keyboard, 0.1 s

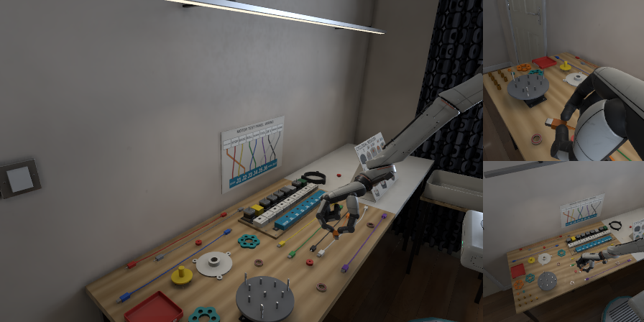R 312 559 823, -18 83 -52, -98 -12 15, 2, tips 25 49 155, 26 81 157, 9 64 89, -14 61 80, -31 59 72. Base. Camera 717, 0 35 94, 100 -1 0

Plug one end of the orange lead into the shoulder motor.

> d3 r18 w3 q3 x2
